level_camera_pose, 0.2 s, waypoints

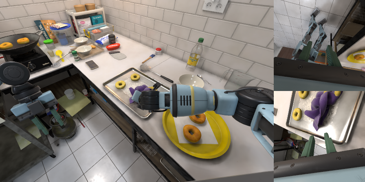R 18 495 432, -16 74 65, 89 39 -23, 27. L -308 403 222, 32 88 -35, 73 1 68, 41. Base. Head -6 45. Camera 1392, 0 70 71, 100 0 0
R504624358484574565589539477027 L423601305532588465573501568041 B500500500 E500500

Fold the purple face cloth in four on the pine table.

R504630360483572567587543476027 L423600305
